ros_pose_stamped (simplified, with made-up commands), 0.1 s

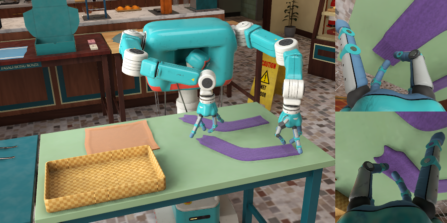R 469 -20 807, 0 1 -100, 84 54 0, 12, tips 0 -15 120, 91 0 113, 0 11 119, -91 0 113. L 624 253 800, -1 1 -100, 0 -100 -1, 14, tips 0 16 120, 93 0 111, 0 -11 119, -93 0 111. Base. Camera 1787 -373 1487, -91 13 -40, 16 99 -4
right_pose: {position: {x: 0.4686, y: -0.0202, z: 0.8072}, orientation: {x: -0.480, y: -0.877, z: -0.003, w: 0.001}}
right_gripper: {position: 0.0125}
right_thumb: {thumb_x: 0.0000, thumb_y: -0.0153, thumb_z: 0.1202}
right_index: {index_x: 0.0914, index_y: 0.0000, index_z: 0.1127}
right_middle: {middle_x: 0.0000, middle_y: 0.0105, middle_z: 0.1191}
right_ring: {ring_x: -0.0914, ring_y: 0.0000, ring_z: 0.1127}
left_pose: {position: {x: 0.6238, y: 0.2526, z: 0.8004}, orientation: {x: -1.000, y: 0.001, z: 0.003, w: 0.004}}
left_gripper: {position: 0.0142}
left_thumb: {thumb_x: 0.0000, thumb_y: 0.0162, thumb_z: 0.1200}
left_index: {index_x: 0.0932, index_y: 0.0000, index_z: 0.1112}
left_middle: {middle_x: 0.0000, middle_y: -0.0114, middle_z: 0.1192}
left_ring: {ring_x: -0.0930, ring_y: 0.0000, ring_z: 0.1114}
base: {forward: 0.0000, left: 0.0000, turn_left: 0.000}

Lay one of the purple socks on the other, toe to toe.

right_pose: {position: {x: 0.4692, y: -0.0203, z: 0.8059}, orientation: {x: -0.481, y: -0.876, z: -0.003, w: 0.002}}
right_gripper: {position: 0.0268}
right_thumb: {thumb_x: 0.0000, thumb_y: -0.0206, thumb_z: 0.1231}
right_index: {index_x: 0.0981, index_y: 0.0000, index_z: 0.1071}
right_middle: {middle_x: 0.0000, middle_y: 0.0196, middle_z: 0.1230}
right_ring: {ring_x: -0.0981, ring_y: 0.0000, ring_z: 0.1071}
left_pose: {position: {x: 0.6247, y: 0.2528, z: 0.7997}, orientation: {x: -1.000, y: 0.000, z: 0.001, w: 0.004}}
left_gripper: {position: 0.0165}
left_thumb: {thumb_x: 0.0000, thumb_y: 0.0181, thumb_z: 0.1218}
left_index: {index_x: 0.0951, index_y: 0.0000, index_z: 0.1090}
left_middle: {middle_x: 0.0000, middle_y: -0.0148, middle_z: 0.1209}
left_ring: {ring_x: -0.0951, ring_y: 0.0000, ring_z: 0.1090}
base: {forward: 0.0001, left: 0.0000, turn_left: 0.000}
